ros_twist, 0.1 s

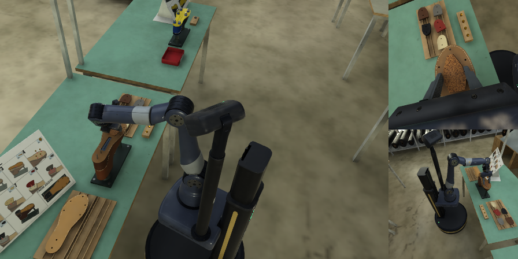R 490 23 193, 12 -49 -86, -97 -26 1, 50. Base. Camera -262 831 1318, 28 -64 -72, -88 -48 8

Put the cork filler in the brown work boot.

twist: {linear: {x: 0.002, y: -0.009, z: -0.001}, angular: {x: 0.00, y: 0.00, z: 0.00}}
gripper: {position: 0.046}
cmd_vel: {linear: {x: 0.000, y: 0.000}, angular: {z: 0.00}}
